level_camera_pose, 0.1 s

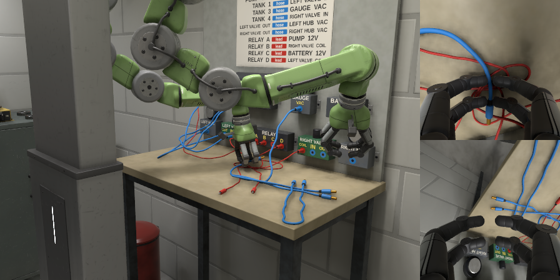R 348 251 992, 9 91 40, -98 0 21, 14, tips 19 -15 131, 18 15 131, -18 15 131, -18 -15 130. L 135 380 1341, 16 99 4, -22 0 98, 7, tips 19 11 130, 18 -11 131, -18 -11 131, -18 12 131. Base. Camera 395, 0 21 98, 100 0 0
R587563498509591540402500521014t500500500i500500500m500500500r500500500 L534595585516599504478500598007t500500500i500500500m500500500r500500500 B500500500

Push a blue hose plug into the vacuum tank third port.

Rt500499500 L534595585516599504478500598000t500498500i500505500m500499500r500501500
